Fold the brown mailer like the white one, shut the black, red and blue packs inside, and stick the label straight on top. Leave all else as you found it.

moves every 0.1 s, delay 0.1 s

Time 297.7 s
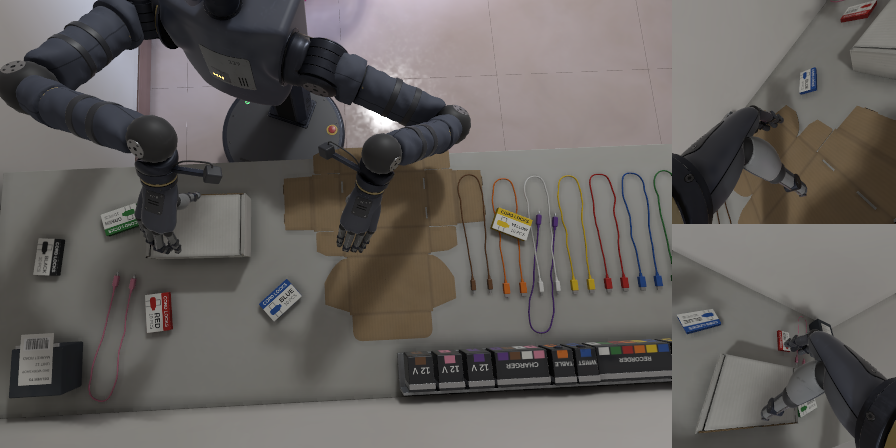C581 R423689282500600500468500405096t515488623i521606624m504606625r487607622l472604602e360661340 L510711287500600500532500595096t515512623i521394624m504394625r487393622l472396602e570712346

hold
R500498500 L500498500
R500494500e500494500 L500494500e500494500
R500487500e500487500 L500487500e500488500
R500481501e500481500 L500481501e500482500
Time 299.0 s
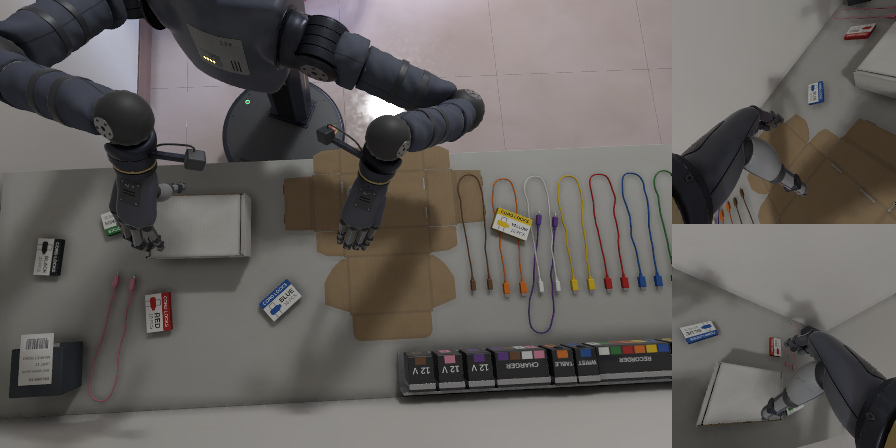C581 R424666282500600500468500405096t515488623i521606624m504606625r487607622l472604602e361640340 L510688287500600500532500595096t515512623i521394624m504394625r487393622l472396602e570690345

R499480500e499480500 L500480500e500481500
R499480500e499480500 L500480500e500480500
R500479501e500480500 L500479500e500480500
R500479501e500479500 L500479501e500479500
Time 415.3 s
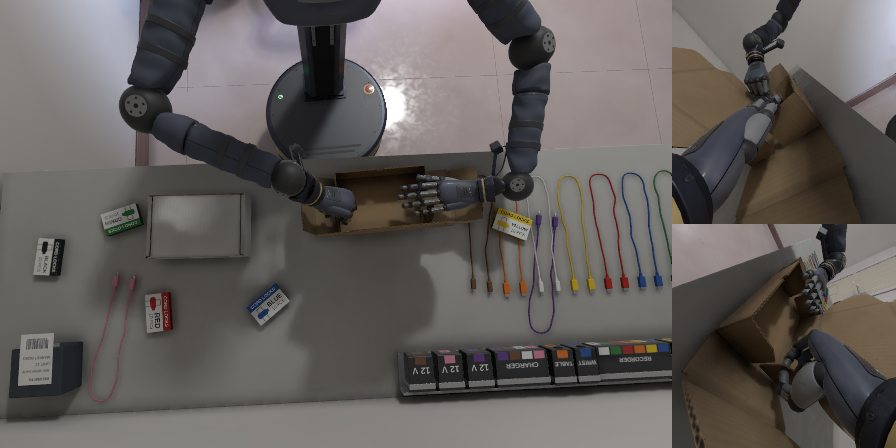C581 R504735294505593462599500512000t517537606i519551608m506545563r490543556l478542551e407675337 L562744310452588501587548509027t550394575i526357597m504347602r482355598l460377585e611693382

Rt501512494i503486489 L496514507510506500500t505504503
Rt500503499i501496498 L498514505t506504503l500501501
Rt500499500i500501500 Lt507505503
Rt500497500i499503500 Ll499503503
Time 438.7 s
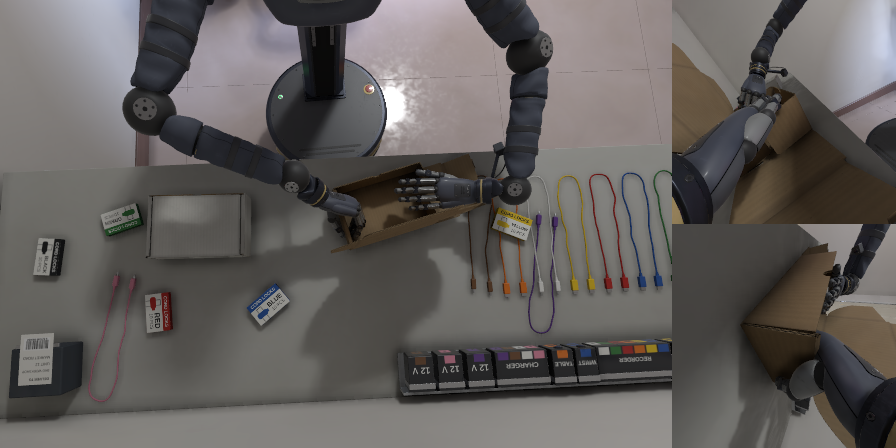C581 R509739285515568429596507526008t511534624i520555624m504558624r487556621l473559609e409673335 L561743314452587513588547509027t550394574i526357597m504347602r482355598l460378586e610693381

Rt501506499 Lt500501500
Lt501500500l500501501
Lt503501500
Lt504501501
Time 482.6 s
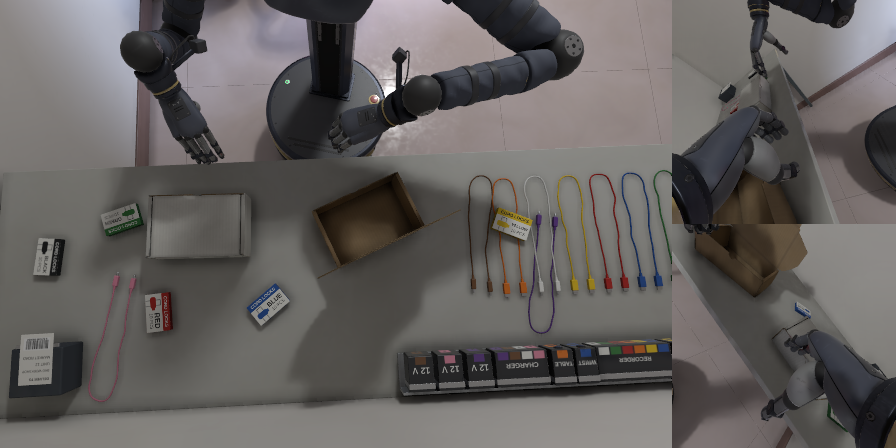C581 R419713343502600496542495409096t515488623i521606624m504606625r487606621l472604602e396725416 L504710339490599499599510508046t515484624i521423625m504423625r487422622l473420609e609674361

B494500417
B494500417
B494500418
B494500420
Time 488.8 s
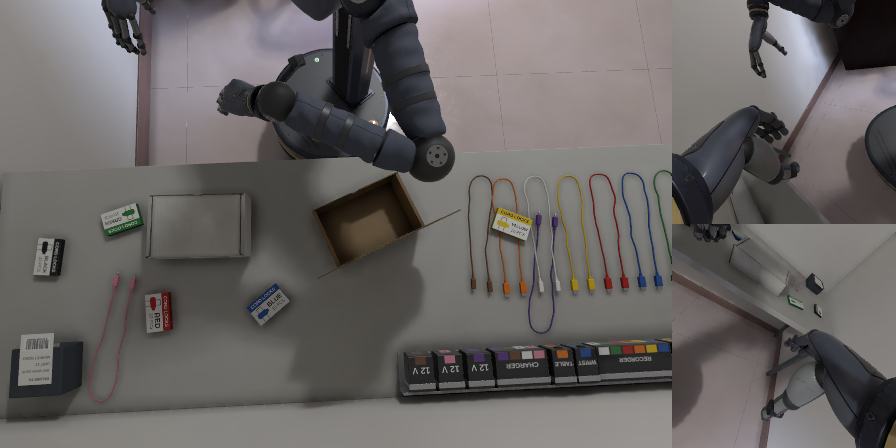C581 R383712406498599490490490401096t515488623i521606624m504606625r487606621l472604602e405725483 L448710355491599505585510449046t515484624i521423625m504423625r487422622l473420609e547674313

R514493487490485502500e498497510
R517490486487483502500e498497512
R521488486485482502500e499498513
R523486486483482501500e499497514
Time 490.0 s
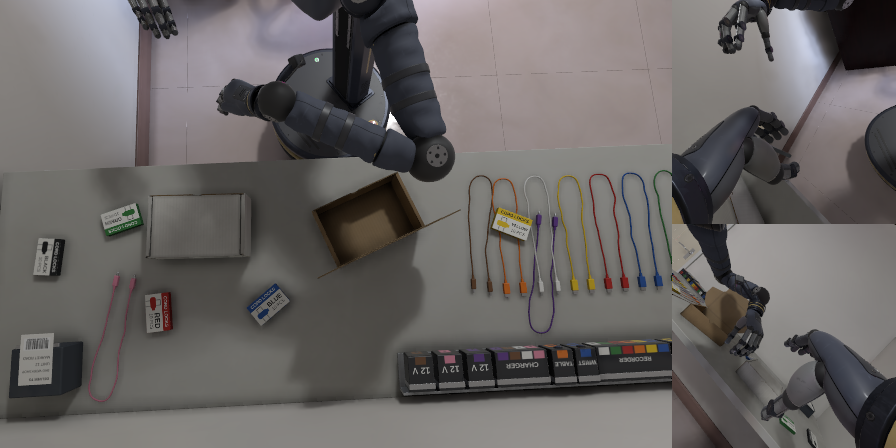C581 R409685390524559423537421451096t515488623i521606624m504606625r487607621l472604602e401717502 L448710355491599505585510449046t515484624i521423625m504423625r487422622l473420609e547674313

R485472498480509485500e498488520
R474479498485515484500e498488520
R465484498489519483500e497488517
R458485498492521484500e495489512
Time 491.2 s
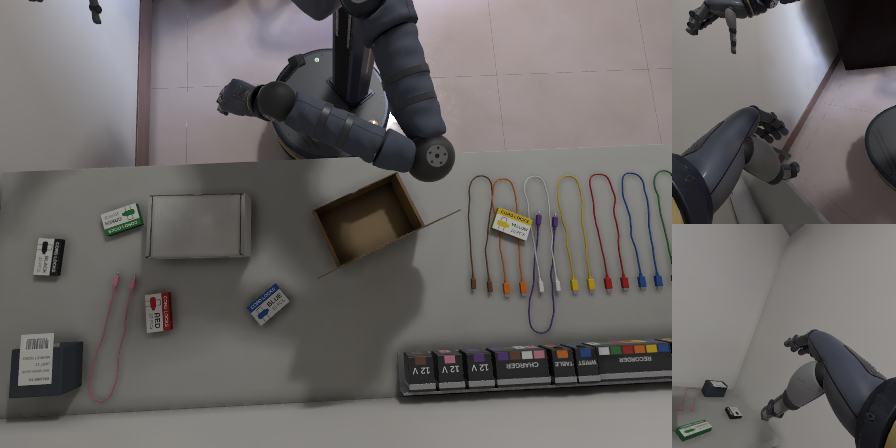C581 R363673389475544414460414468096t515488623i521606624m504606625r487607621l472604602e392704511 L448710355491599505585510449046t515484624i521423625m504423625r487422622l473420609e547674313

R490533508525506491500e492492499
R497533511526503492500e492491499
R504532514526499493500e492490500
R509531515525496494500e492491500
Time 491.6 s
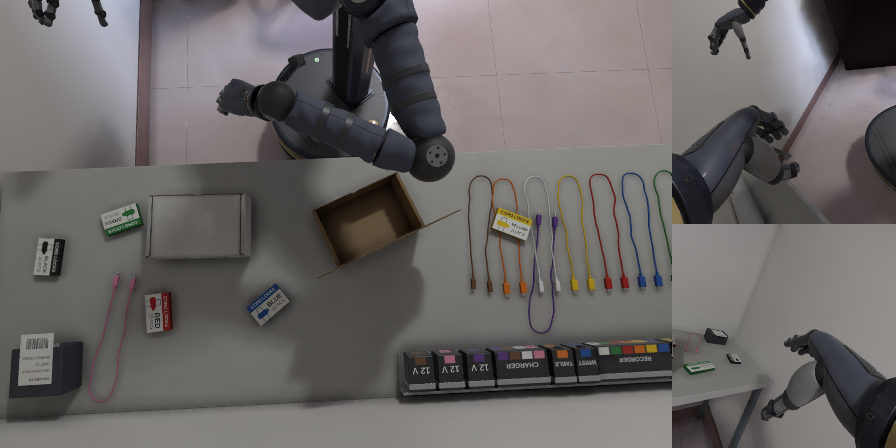C581 R360688393477575438447436444096t515488623i521606624m504606625r487607621l472604602e388700511 L448710355491599505585510449046t515484624i521423625m504423625r487422622l473420609e547674313

R511528517524494495500e494491500
R513524518523493495500e494492500
R515520518521491496500e494492499
R516517517518491496500e495493500
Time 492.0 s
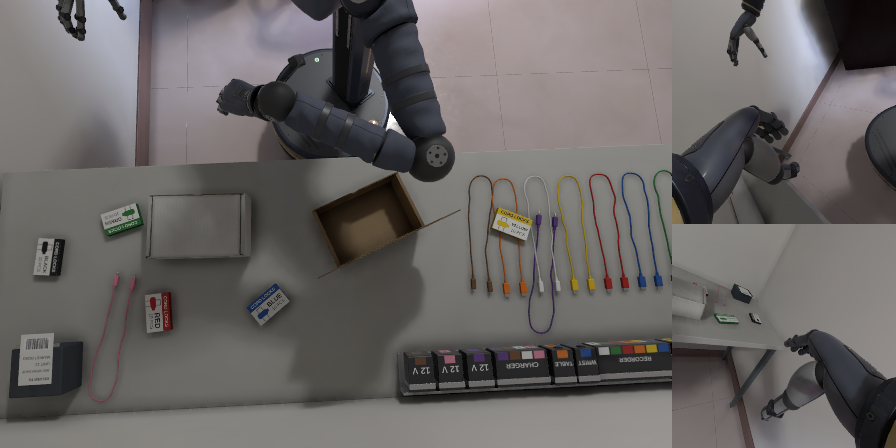C581 R366700402487593466450464421096t515488623i521606624m504606625r487607621l472604602e386697511 L448710355491599505585510449046t515484624i521423625m504423625r487422622l473420609e547674313

R515513516516491496500e496494500
R513510515514491497500e496495499
R511508513511492498500e497496500
R509506511508494498500e498497500
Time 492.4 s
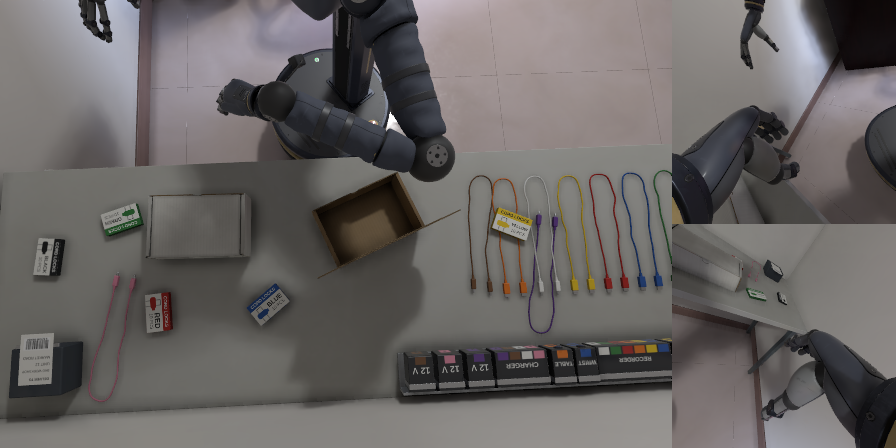C581 R372706409495599486460485410096t515488623i521606624m504606625r487607621l472604602e385695511 L449710355491599505585510449046t515484624i521423625m504423625r487422622l473420609e547674313

R506503508506496498500e499498500
R503501504504498499500
R502501501
hold
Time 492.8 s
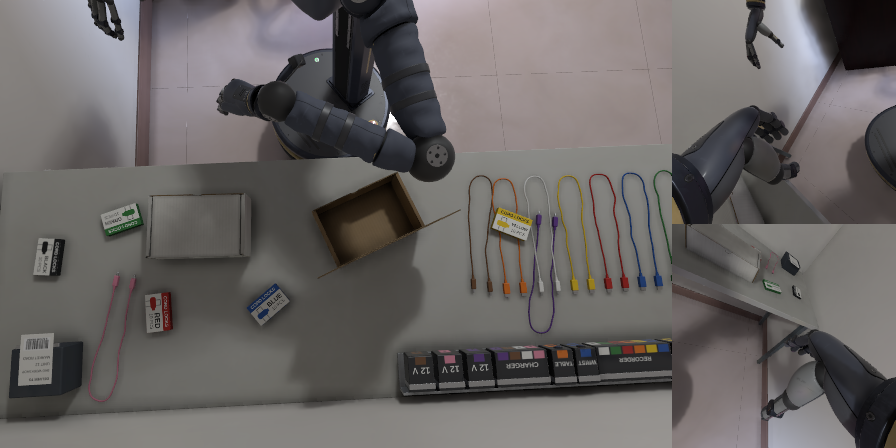C581 R374707412497600494465493407096t515488623i521606624m504606625r487607621l472604602e384694511 L448710355491599505585510449046t515484624i521423625m504423625r487422622l473420609e547674313

R500500500
hold
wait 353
B503500496
B513500485
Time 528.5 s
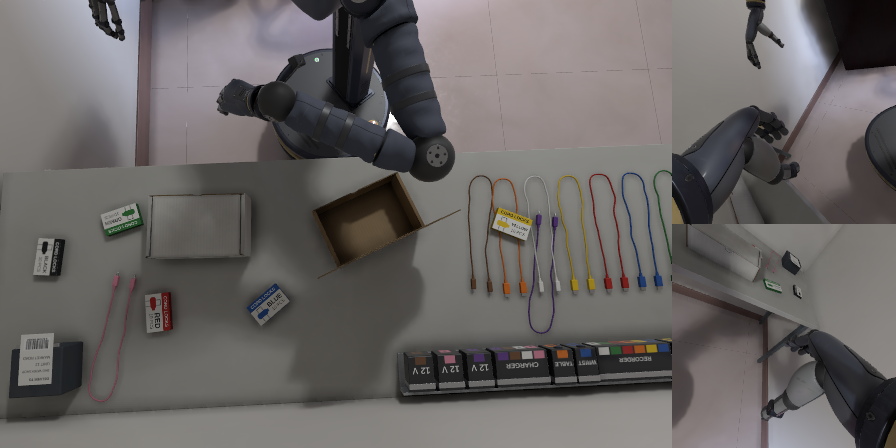C581 R374707412497600494464493407096t515488623i521606624m504606625r487607621l472604602e384694511 L448710355491599505585510449046t515484624i521423625m504423625r487422622l473420609e546674312

B528499469
R496502499 B541498454
R495503499 L494502498 B552497443
R497502501 L496501500 B559497437
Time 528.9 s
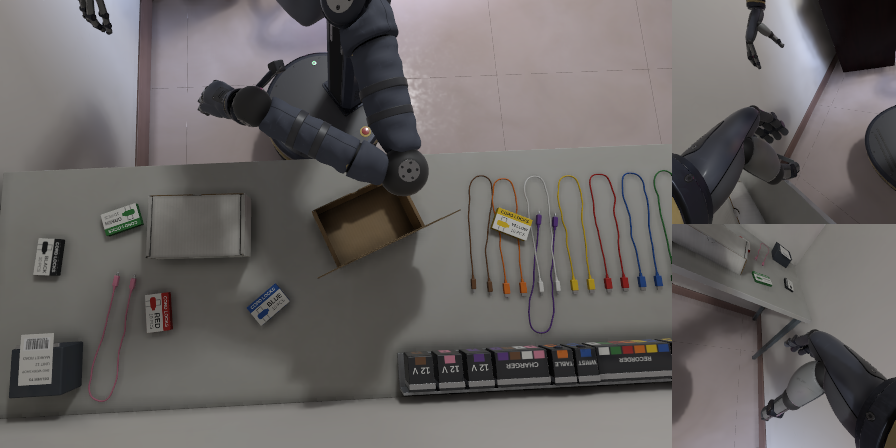C581 R359707419496600494453493412096t515488623i521606624m504606625r487607621l472604602e381694515 L425710352492599506578510439046t515484624i521423625m504423625r487422622l473420609e517674298

B562496433
B560496433
B556497438
B548498449
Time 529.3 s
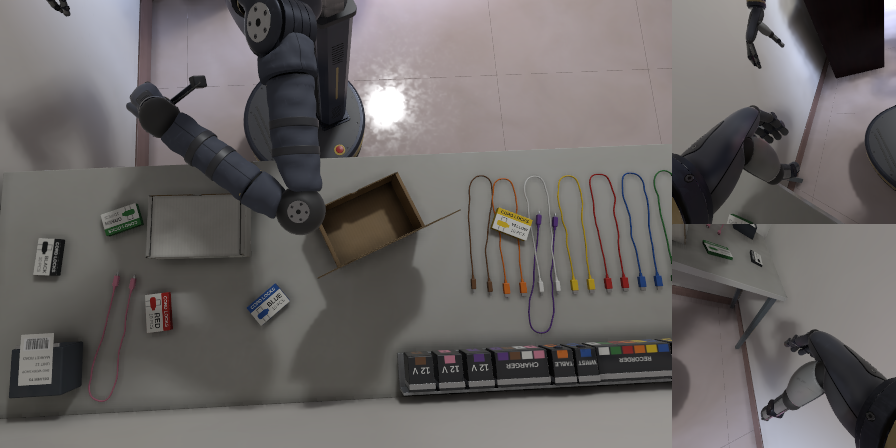C581 R335707432496600495437493423096t515488623i521606624m504606625r487607621l472604602e376694522 L387710354493599508565510425046t515484624i521423625m504423625r487422622l473420609e467674282

B537498460
B523499473
R503498500
R503498499 L504498500 B501500503
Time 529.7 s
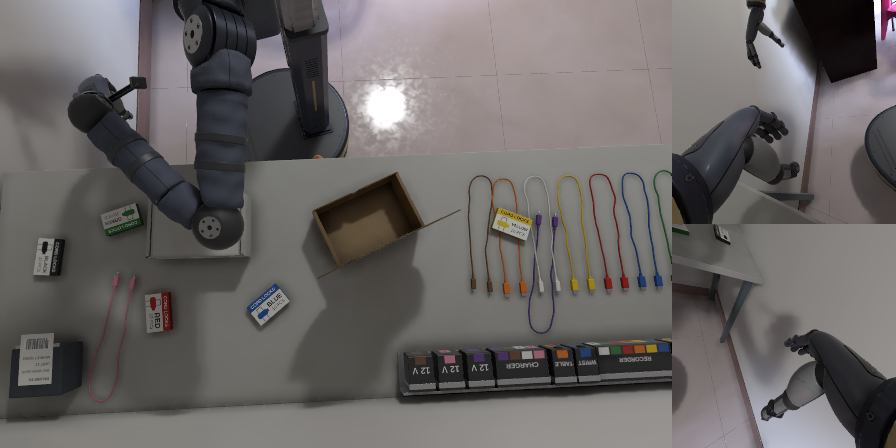C581 R325708439496600495430493429096t515488623i521606624m504606625r487607621l472604602e374694525 L370710357494600508558510419046t515484624i521423625m504423625r487422622l473420609e444674279

L504499499 B500500510
B502500516
B503500523
B503500529
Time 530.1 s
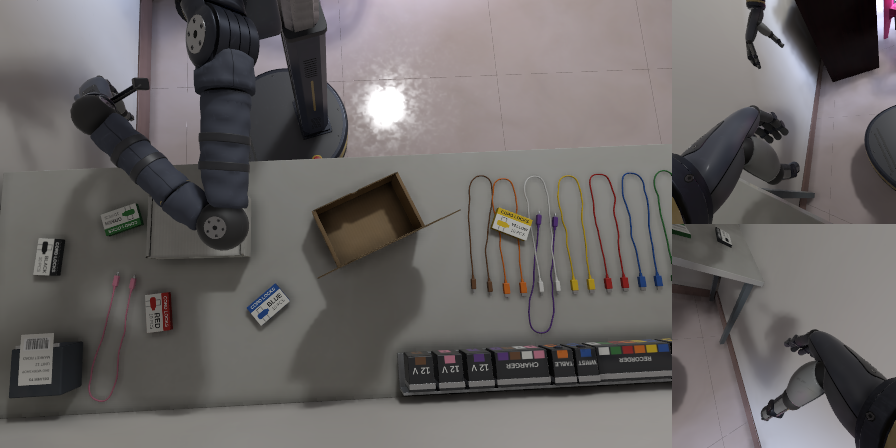C581 R325707434495600495433493426096t515488623i521606624m504606625r487607621l472604602e369694522 L373710354493599508561510421046t515484624i521423625m504423625r487422622l473420609e450674278

R501499499 B503500535
L502499499 B504500541
B505500547
R499501499 B506500552
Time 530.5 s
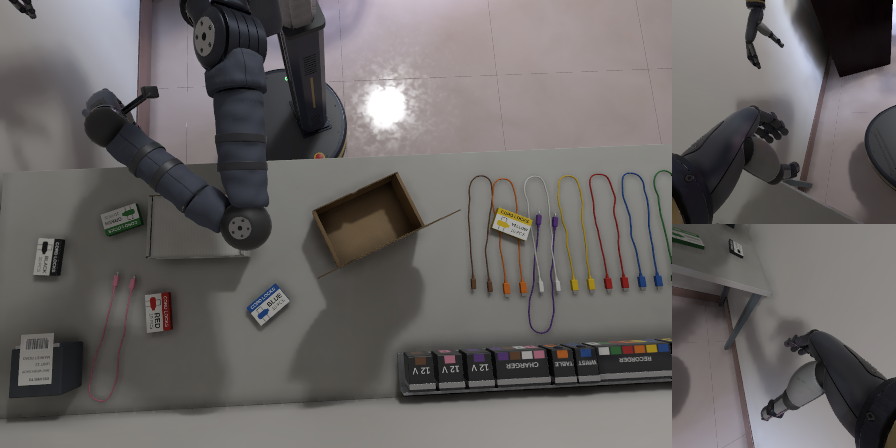C581 R323707420496600495441493419096t515488623i521606624m504606625r487607621l472604602e356694511 L379710345493599507569510429046t515484624i521423625m504423625r487422622l473420609e466673279

R499501499500499500500 L500500500 B506500557
L501500500 B507500562
R501499500 B507500567
B508500571
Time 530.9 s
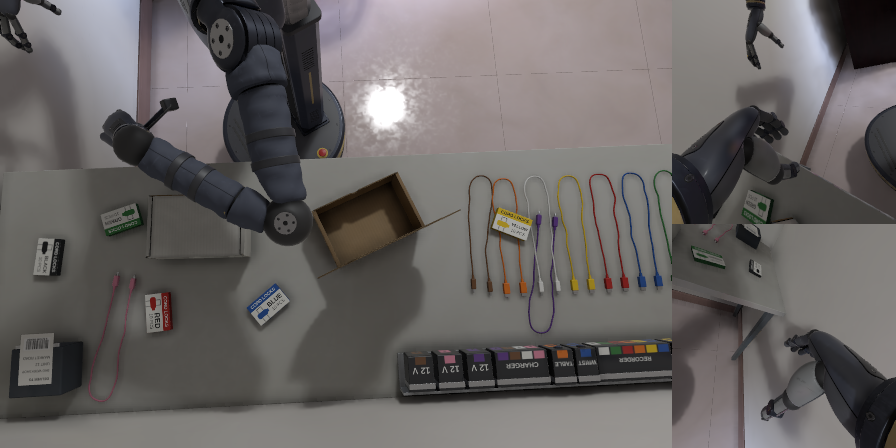C581 R322707397497600494457493410096t515488623i521606624m504606625r487607621l472604602e338694491 L390710333492599506581510442046t515484624i521423625m504423625r487422622l473420609e488673283

B508500574
B508500578
B508500581
B509500584
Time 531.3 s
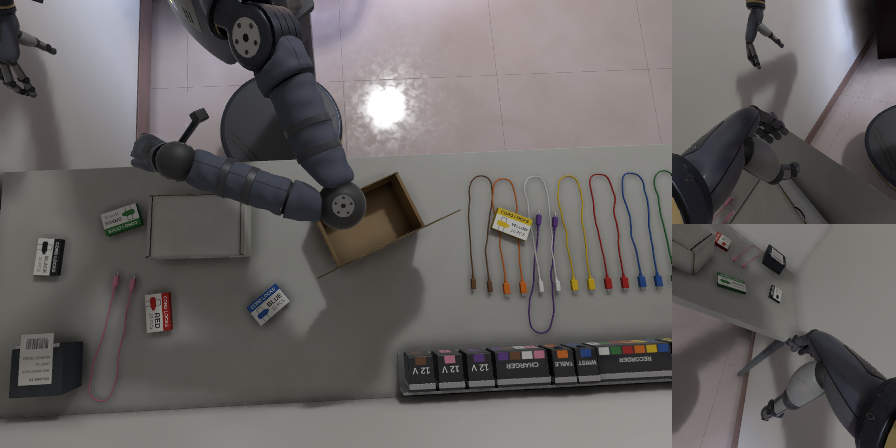C581 R327707364498600493481493402096t515488623i521606624m504606625r487607621l472604602e321694463 L410710320490599504593510464046t515484624i521423625m504423625r487422622l473420609e514673294

L501500500 B510500585
R500500499 B510500587
B509500589
B509500590
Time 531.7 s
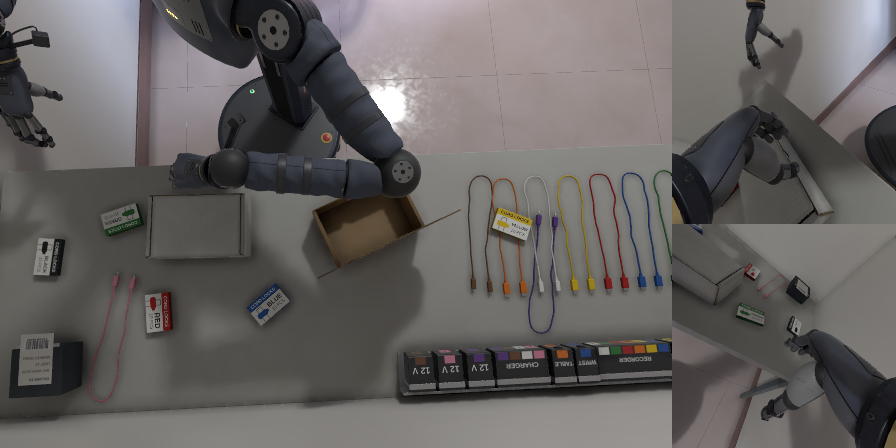C581 R341707333500600493506493400096t515488623i521606624m504606625r487607621l472604602e310695428 L432710311490599501599510488046t515484624i521423625m504423625r487422622l473420609e539673312

B510500589
B510500588
B509500588
B509500586
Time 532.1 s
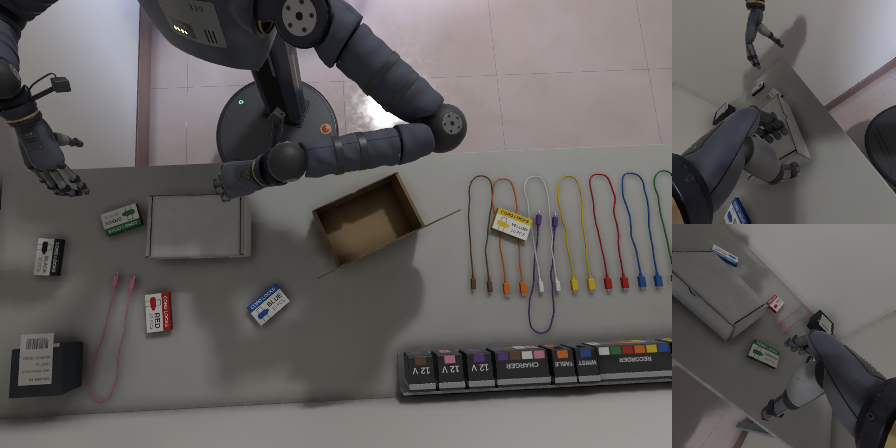C581 R360707310502600493528493404096t515488623i521606624m504606625r487607621l472604602e309695390 L453710309490599499599510510046t515484624i521423625m504423625r487422622l473420609e560673337

B509500584
B509500582
B509500579
B509500575
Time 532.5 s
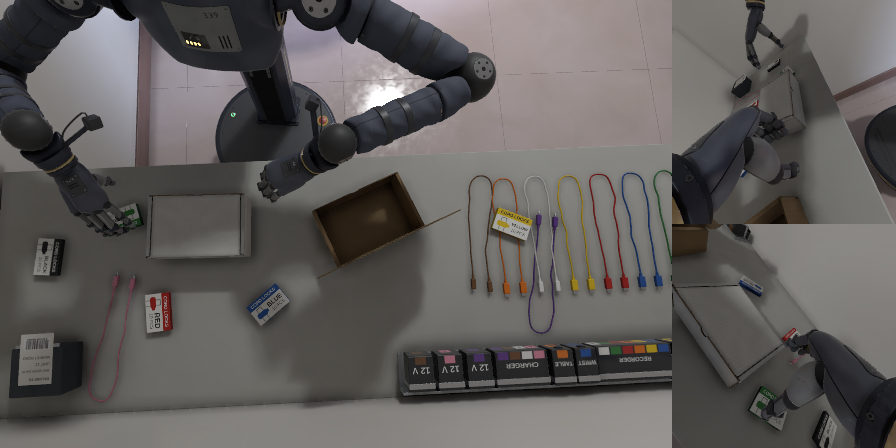C581 R388707289503600494552493415096t515488623i521606624m504606625r487607621l472604602e316695357 L478710312490599496593510536046t515484624i521423625m504423625r487422622l473420609e572673364

B508500571
B507500567
B507500562
B506500557
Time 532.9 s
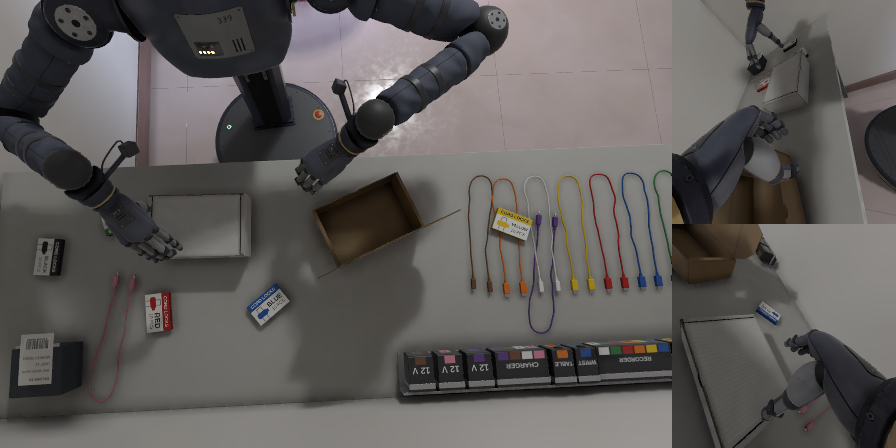C581 R409707279504600495566493426096t515488623i521606624m504606625r487607621l472604602e328695331 L494710318491599494585510552046t515484624i521423625m504423625r487422622l473420609e577673388

R499500500 B506500551
L499500500 B505500545
B505500539
B504500534
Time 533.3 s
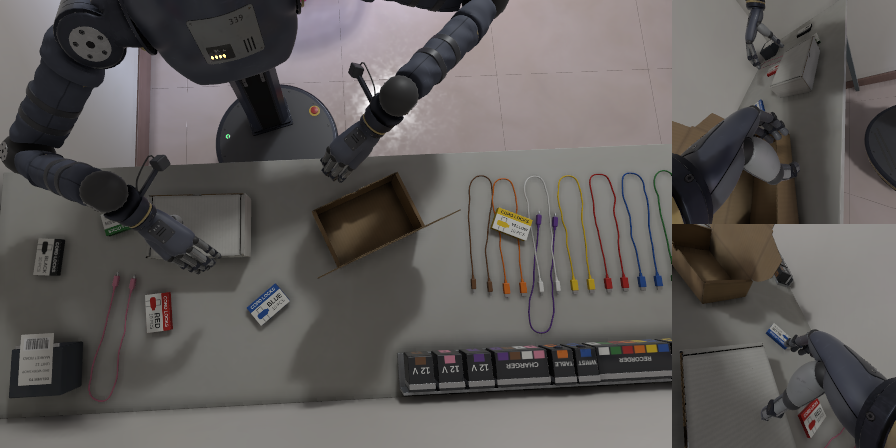C581 R429707273505600495577493437096t515488623i521606624m504606625r487607621l472604602e339694314 L507710326492599493576510565046t515484624i521423625m504423625r487422622l473420609e578673405

B503500527
R499500500 B502500520
B502500513
R498500501 L499499499 B502500507
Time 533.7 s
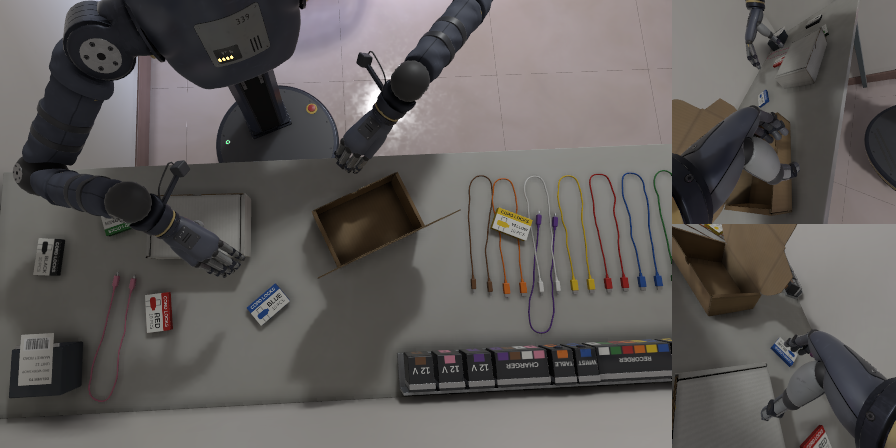C581 R437707272505600496581493442096t515488623i521606624m504606625r487607621l472604602e345694307 L512710329493599493571510569046t515484624i521423625m504423625r487422622l473420609e578673413

R499500500
hold
hold
hold
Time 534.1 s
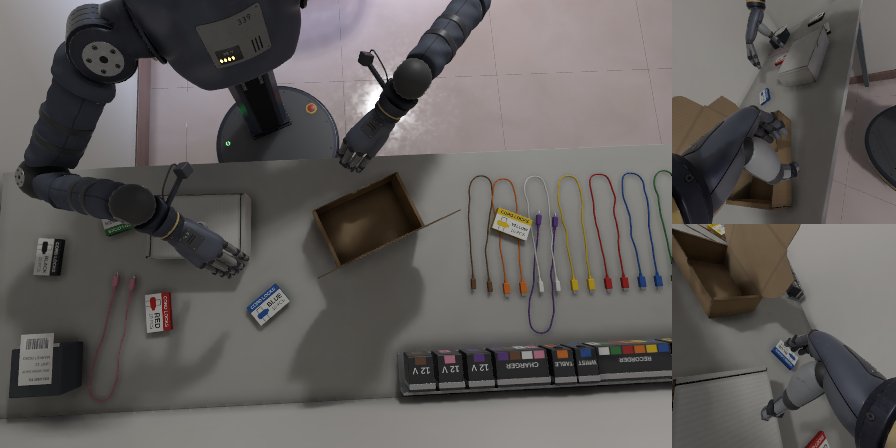C581 R438707272505600496582493443096t515488623i521606624m504606625r487607621l472604602e345694306 L512710329493599493571510570046t515484624i521423625m504423625r487422622l473420609e578674413

B500500500
hold
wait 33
Rt500499500i500501499m500501500
Rt500493497i500508496m500505498r500502500l500501500
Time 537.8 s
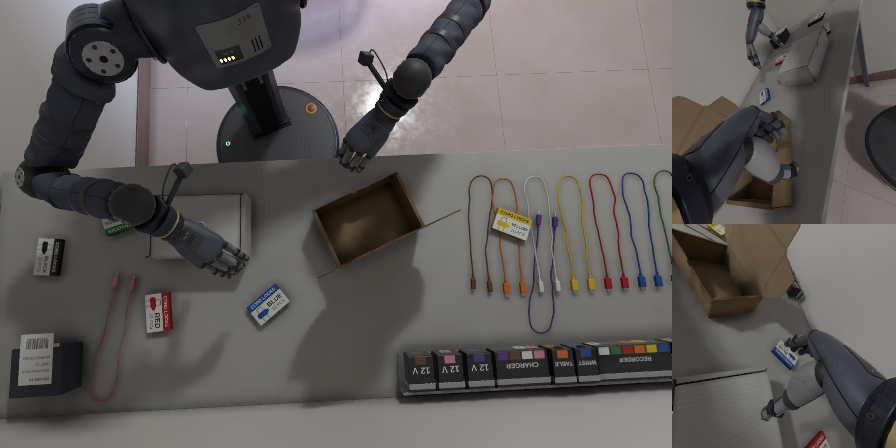C581 R438707272506600496582493443096t515487623i521606624m504606625r487607621l472604602e345694306 L512710329493599493571510570046t515484624i521423625m504423625r487422622l473420609e578674413

Rt500485492i499514492m500513493r500509496l500505497
Rt502481487i499518488m500516489r501515491l499509494
Rt499483487i500517487m500515488r501516489l498517486
Rt499490491i500511490m500511491r500515488l498517484
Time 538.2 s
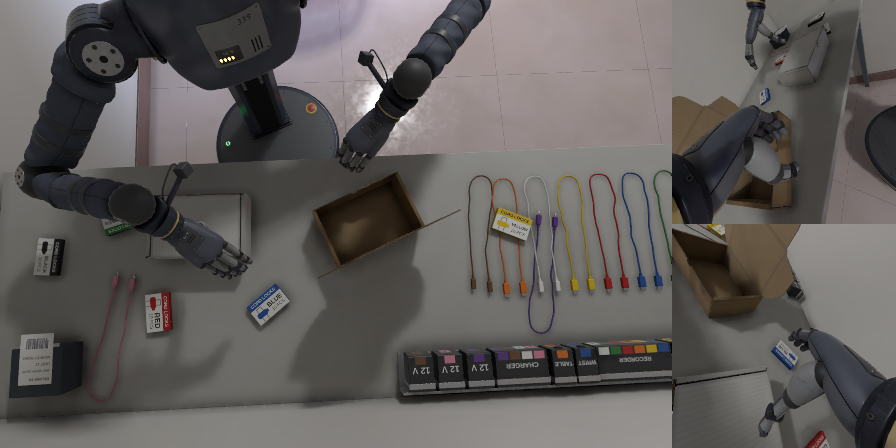C581 R438707272506600496582493443096t516468611i521624613m504622615r488620613l471613596e345694306 L512710329493599493571510570046t515484624i521423625m504423625r487422622l473420609e578674413

Rt496495495m500509493
Ri500502498r500506494l499506493
Rt500499499
R487501499500503500500t502507506i500492507m501491508r500490508l502492509
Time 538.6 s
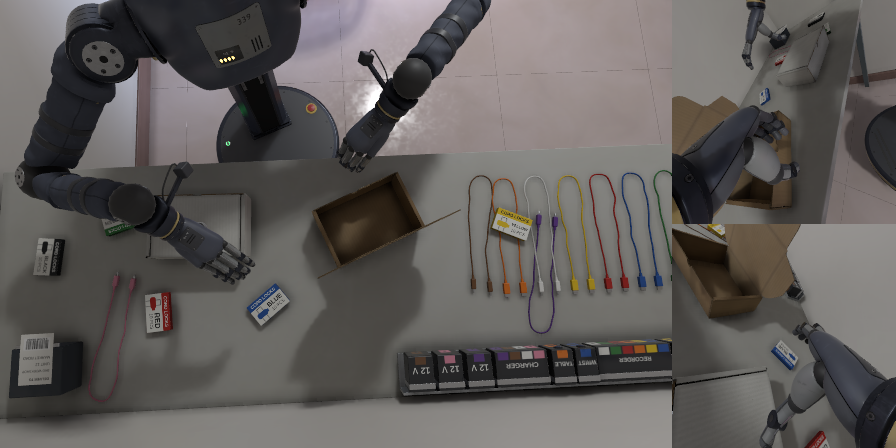C581 R438707272506600496582493443096t513464606i521630607m503631608r488630605l469625583e345694306 L512710329493599493571510570046t515484624i521423625m504423625r487422622l473420609e578674413

R465502498501508500500t503512510i500488510m501488510r500489510l502490511
R454502498501511500500i500488510m500488510r500489509l502489511
R458502499501510500500t501509506i500489508m500492506l501495505
R466502499501508500500t500506503i500493504m500494503r500494504l500495504
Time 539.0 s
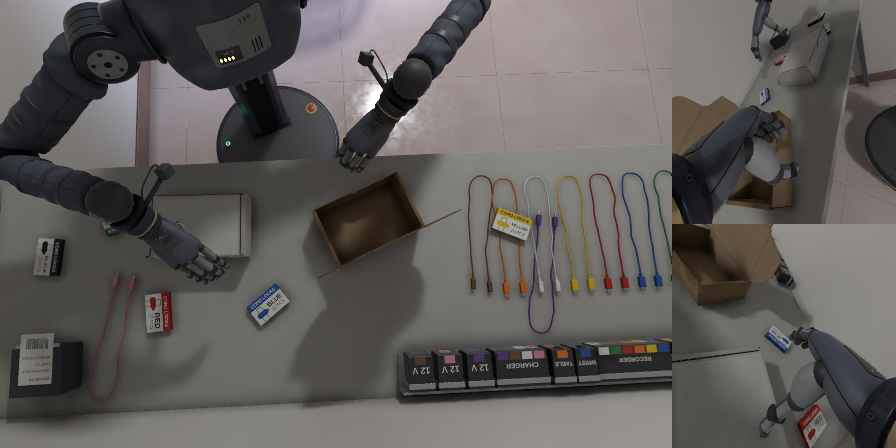C581 R420708271505600496573494432096t516476617i521615619m504617620r488618615l472614595e329682317 L512710329493599493571510570046t515484624i521423625m504423625r487422622l473420609e578674413

R468501499500507501500m500495502r500495503e483498530
R461502499500509501500t500504502m500497502e495530538
R450503498501511501500i500494502m500497501e500540545
R444504497501513501500t500497499i500500501m500500501e501533546
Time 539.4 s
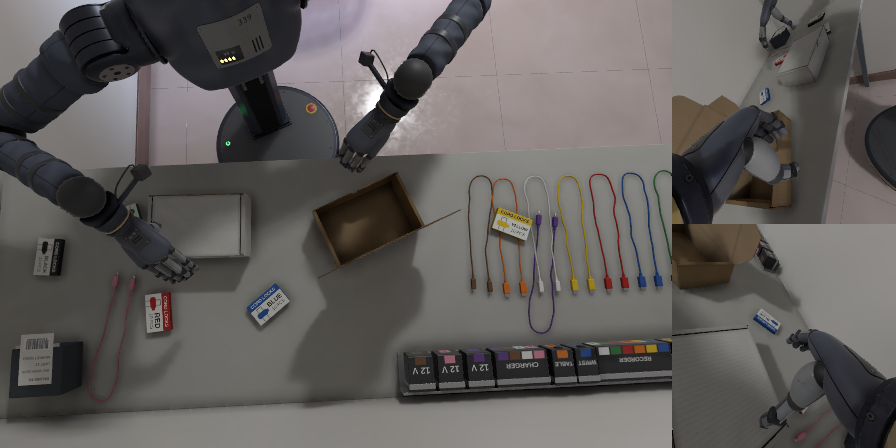C581 R406709270504600496564494424096t515481619i521611620m504613622r488614618l472608599e325689333 L512710329493599493571510570046t515484624i521423625m504423625r487422622l473420609e578674413

R443504498501513501500t500503501i500499501m500498501
R444504498502513501500t500517504i500492502m500495501
R444504498502513501500t500501501i500501499m500501500l500503498
R444505497502513501500m500502499
